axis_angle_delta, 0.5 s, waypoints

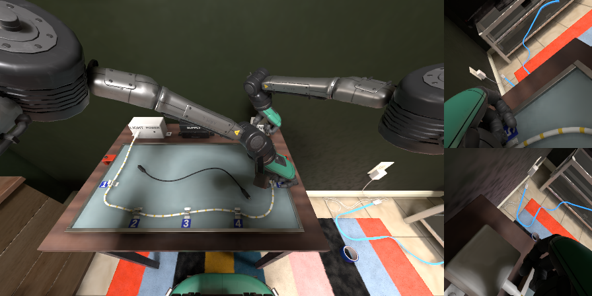R 629 -157 38, -1 22 -98, 9 -97 -22, 16, tips 17 26 106, 17 69 107, 6 44 72, -10 41 62, -21 39 57. L 403 -162 9, -1 1 -100, 4 100 1, 17, tips 17 -24 106, 17 -69 108, 7 -43 74, -10 -40 66, -22 -39 59. Base. Head 0 35. Camera 171 0 429, 69 0 -72, 0 -100 0

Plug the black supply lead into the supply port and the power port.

right position: -3.3 -1.3 2.9; rotation: 0.23 0.01 -0.97 16.8; gripper: 1.6; thumb: 0.0 0.0 0.0; index: 0.0 -0.1 0.0; middle: 0.0 0.0 0.2; ring: 0.0 0.0 0.3; little: 0.1 0.0 0.3
left position: -0.6 1.4 5.0; rotation: -0.01 0.04 -1.00 7.8; gripper: 1.7; thumb: 0.0 0.0 0.0; index: 0.0 0.0 0.0; middle: 0.0 0.0 0.0; ring: 0.0 0.0 -0.1; little: 0.1 0.0 0.0
